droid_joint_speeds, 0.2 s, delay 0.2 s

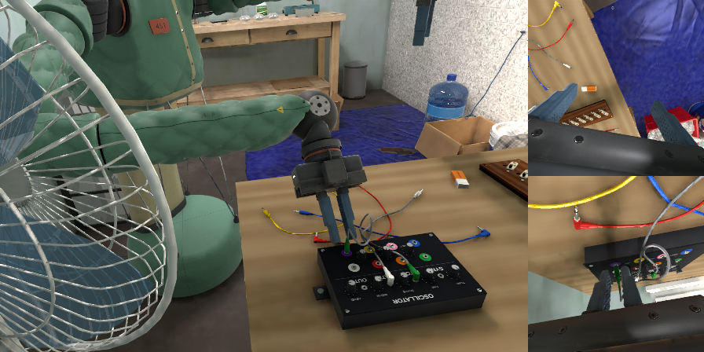R joints 61 55 -70 101 29 -91 94, 863 -453 57, 45 -52 -73, 76 65 1, 17. L joints 96 18 -85 76 93 -97 58, 900 -23 295, 0 0 -100, 0 100 0, 110. Torso joints 563. Camera 969 -866 409, -44 75 -50, 88 47 -7

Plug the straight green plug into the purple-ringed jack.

[0.15, 0.03, 0.03, 0.21, 0.13, -0.25, 0.00, 0.85, -0.01, 0.00, 0.00, 0.00, -0.01, 0.01, 0.00, 0.00, 0.008]
